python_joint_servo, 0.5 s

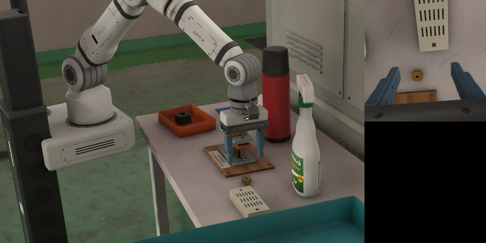R joints 70 42 83 0 55 -147, 273 -579 914, -1 1 -100, -98 21 1, 70. Torso joints 481. Camera -471 -1783 1553, 40 84 -36, 89 -46 -8
arm.servo_j([1.215, 0.736, 1.457, -0.008, 0.960, -2.569])
arm.gripper.move(0.070)
torso.move(0.481)

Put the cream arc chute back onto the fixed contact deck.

arm.servo_j([1.294, 0.916, 1.262, -0.006, 0.967, -2.649])
